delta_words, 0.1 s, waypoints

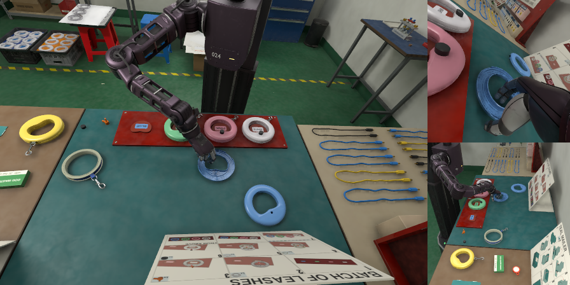R 25 632 449, 0 100 1, 84 1 -54, 43, tips 13 12 105, 20 67 105, 5 67 105, -8 34 56, -18 33 50. Base. Camera 648, 8 77 63, 100 -10 0

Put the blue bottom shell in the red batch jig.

R left 1 down 1 ccw 1 close 1t500501499m500500500l500500499 B500500500
